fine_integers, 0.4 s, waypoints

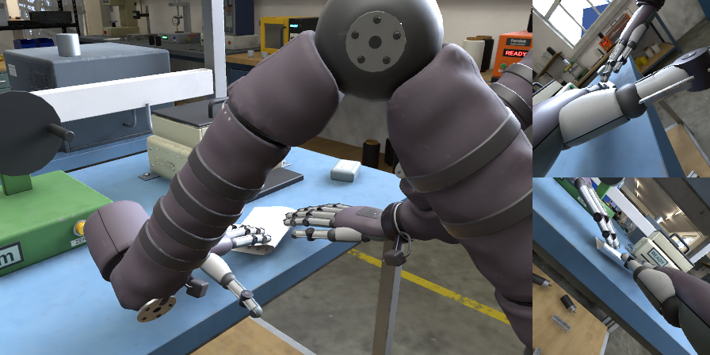R 481 196 846, 36 7 -93, 83 42 35, 31, tips 62 118 83, 27 159 110, 5 170 117, -18 161 111, -41 136 96. L 489 411 850, 23 -22 -95, -45 84 -30, 114, tips 138 6 31, 27 -159 110, 4 -171 116, -18 -161 111, -41 -135 98. Camera -102 598 1300, 85 -38 -37, -41 -91 0
48117,19571,84584,15112,24136,3679,3145,6150,11844,8269,2719,15934,11008,470,17043,11679,-1794,16115,11097,-4142,13631,9564,48905,41128,85018,-7366,28530,-4098,11420,13806,597,3121,2680,-15948,11004,386,-17100,11584,-1806,-16118,11095,-4130,-13524,9780

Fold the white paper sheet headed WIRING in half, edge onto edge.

47332,18963,84531,15263,24493,2897,3112,6156,11848,8275,2706,15904,11028,475,17047,11673,-1828,16082,11129,-4145,13631,9646,48355,40763,84708,-7363,28643,-3642,11420,13800,618,3117,2687,-15933,11022,384,-17084,11602,-1828,-16083,11129,-4174,-13605,9630
